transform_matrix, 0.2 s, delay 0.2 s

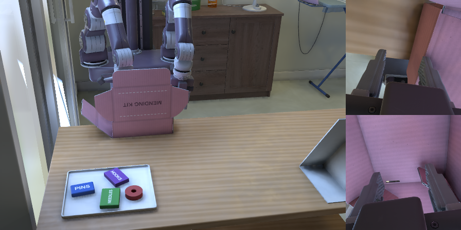R 439 -74 836, -6 -1 -100, 100 5 -6, 62. L 445 134 846, 0 -10 -99, 0 -99 10, 50. Base. Camera 1795 -135 1514, -87 16 -46, 18 98 1
right matrix: -0.051 0.997 -0.057 0.439 0.999 0.051 -0.005 -0.074 -0.002 -0.057 -0.998 0.836; gripper: 0.062
left matrix: 1.000 -0.005 0.000 0.445 -0.005 -0.994 -0.105 0.134 0.001 0.105 -0.994 0.846; gripper: 0.050
base: 0.000 0.000 0.000

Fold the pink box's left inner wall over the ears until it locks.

right matrix: -0.188 0.970 -0.151 0.432 0.982 0.185 -0.033 -0.088 -0.004 -0.155 -0.988 0.843; gripper: 0.077
left matrix: 1.000 -0.002 0.002 0.445 -0.002 -0.996 -0.091 0.135 0.002 0.091 -0.996 0.842
